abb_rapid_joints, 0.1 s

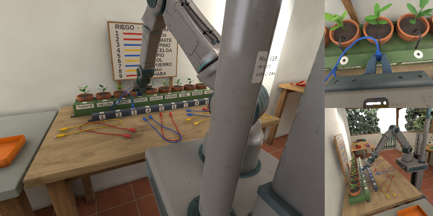R joints -27 39 -16 106 7 -8 8, 699 131 98, 71 3 -71, 5 -100 1, 13. Torso joints 507. Base. Camera -228 299 367, 88 -30 -36, -32 -95 1
MoveAbsJ [-26.9,38.7,-16.3,106.3,6.8,-7.8,7.8], vmax, fine, tool0;
g_MoveTo 12.7;
Set_torso [507.2];
Set_base [0.0,0.0,0.0];

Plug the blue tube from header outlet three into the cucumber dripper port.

MoveAbsJ [-26.3,39.3,-15.6,105.6,6.5,-7.7,7.8], vmax, fine, tool0;
g_MoveTo 0.0;
